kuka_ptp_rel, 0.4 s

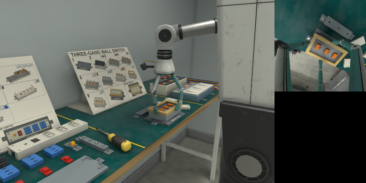R joints 36 79 -50 109 -104 79 -63, 391 -390 52, 0 0 -100, 0 -100 0, 93, tips 0 -48 199, 46 29 199, -47 29 199. Torso joints 397. Base. Camera -28 354 359, 57 -77 -27, -80 -59 1

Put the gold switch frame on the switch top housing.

PTP_REL {A1 0.15, A2 0.17, A3 0.18, A4 0.27, A5 0.20, A6 0.29, A7 0.10}
GRIP(77.3)
SET_middle({middle_x 0.4, middle_y 2.1, middle_z -0.1})
